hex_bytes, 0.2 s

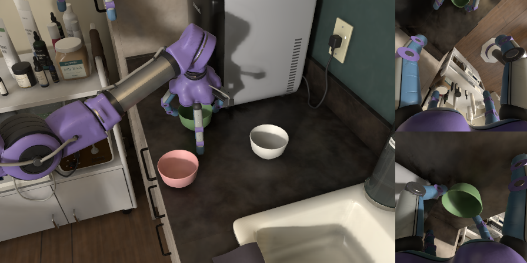R -28 611 800, -3 93 36, -100 0 -9, 95, tips 0 -57 179, 136 0 166, 0 58 178, -136 0 166. L -254 316 905, 0 100 0, 34 0 -94, 195, tips 0 110 179, 110 0 179, 0 -110 179, -110 0 179. Camera 680, -2 66 75, 100 4 0

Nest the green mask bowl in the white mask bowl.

81D8196438008008009608008008007B880082A800800800847800829800800800800800800000800800800800800800800800800800800800
